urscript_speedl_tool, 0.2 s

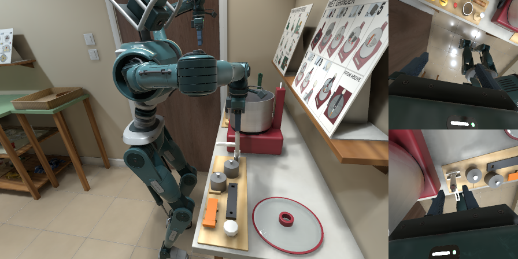R 146 361 720, 0 100 0, -21 0 -98, 42. L 29 88 1253, 0 100 0, -8 0 -100, 110. Base. Camera 551, -3 45 89, 100 7 0

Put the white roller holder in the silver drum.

speedl(in_tool([0.004, 0.001, 0.126, 0.00, 0.00, -0.05]), a=5) # right
rq_move(158) # right
speedl(in_tool([0.000, 0.000, 0.000, 0.00, 0.00, 0.00]), a=5) # left
rq_move(0) # left
set_base([0.000, 0.000, 0.00])
